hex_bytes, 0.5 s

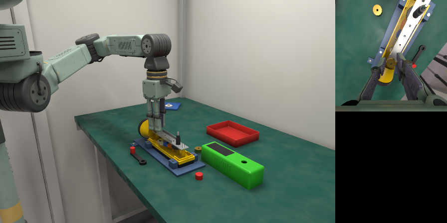R -34 289 757, 0 100 -1, -53 -1 -85, 27. Base. Camera 376, 0 31 95, 100 2 0

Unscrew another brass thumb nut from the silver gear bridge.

84A8497F88027F0AD0C72800800800
